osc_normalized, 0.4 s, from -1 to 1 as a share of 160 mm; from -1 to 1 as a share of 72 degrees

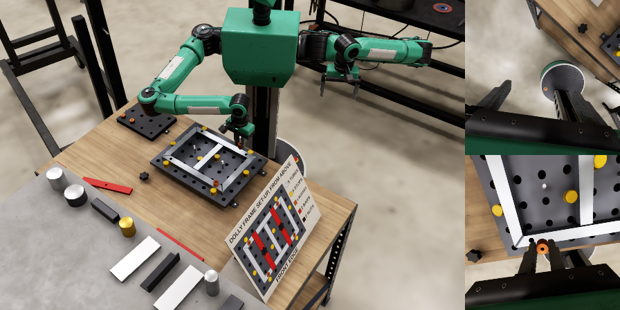R 489 -28 116, 1 0 -100, -46 -89 0, 21. L 382 335 331, 0 0 -100, 0 -100 0, 110. Base. Camera 1726 176 1411, -67 -13 -74, -16 99 -3

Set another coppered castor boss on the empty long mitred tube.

[0.029, 0.124, -0.057, 0.000, 0.000, 0.000, 1.00, 0.000, 0.001, 0.000, 0.000, 0.000, 0.000, -1.00, 0.000, 0.000, 0.000]
